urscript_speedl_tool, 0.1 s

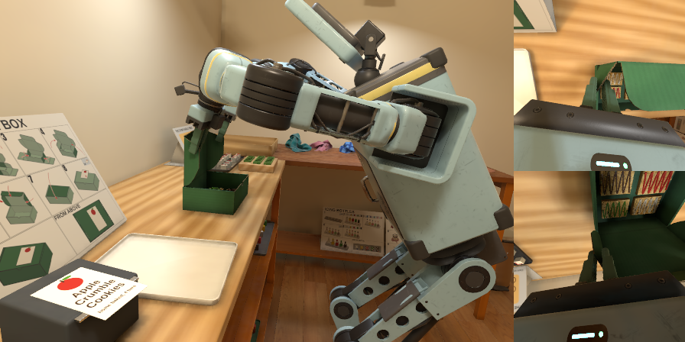R -119 142 1127, -35 93 -7, 2 -7 -100, 11. L -158 143 891, -31 93 18, 34 -7 94, 11. Base. Camera 326, 1 22 98, 100 -5 0

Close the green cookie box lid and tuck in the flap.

speedl(in_tool([0.020, 0.062, 0.003, -0.13, 0.03, -1.50]), a=5) # right
rq_move(198) # right
speedl(in_tool([-0.021, 0.057, 0.002, -0.12, -0.09, 1.50]), a=5) # left
rq_move(201) # left
set_base([0.000, 0.000, 0.00])
